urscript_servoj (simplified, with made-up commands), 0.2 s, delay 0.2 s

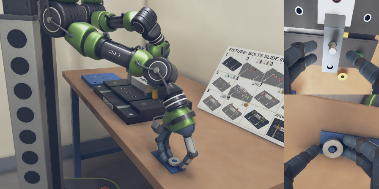R joints 30 -10 87 -20 -41 -148, 386 -427 27, 0 0 -100, -63 78 0, 37, tips 0 -27 145, 12 26 146, -12 27 146. L joints -50 -5 101 -39 -85 -105, 373 -20 137, 1 -1 -100, 91 42 0, 45, tips 0 32 145, 12 -30 147, -12 -31 147. Torso joints 795. Base. Camera 250 -1009 413, 6 94 -33, 100 -5 5
right: servoj([0.5262, -0.1706, 1.5252, -0.3557, -0.7154, -2.5853])
right: rq_move(181)
right: set_thumb([0.000, -0.027, 0.145])
right: set_index([0.012, 0.026, 0.146])
right: set_middle([-0.012, 0.027, 0.146])
left: servoj([-0.8706, -0.0849, 1.7656, -0.6741, -1.4785, -1.8357])
left: rq_move(164)
left: set_thumb([0.000, 0.032, 0.145])
left: set_index([0.012, -0.030, 0.147])
left: set_middle([-0.012, -0.031, 0.147])
set_torso([0.795])
set_base([0.000, 0.000, 0.0000])

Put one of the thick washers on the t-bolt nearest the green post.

right: servoj([0.5249, -0.1700, 1.5258, -0.3546, -0.7184, -2.5882])
right: rq_move(195)
right: set_thumb([0.000, -0.023, 0.145])
right: set_index([0.012, 0.022, 0.146])
right: set_middle([-0.012, 0.023, 0.146])
left: servoj([-0.8562, -0.0902, 1.8162, -0.6679, -1.5087, -1.8668])
left: rq_move(150)
left: set_thumb([0.000, 0.036, 0.145])
left: set_index([0.012, -0.035, 0.147])
left: set_middle([-0.012, -0.034, 0.147])
set_base([0.000, 0.000, -0.0003])
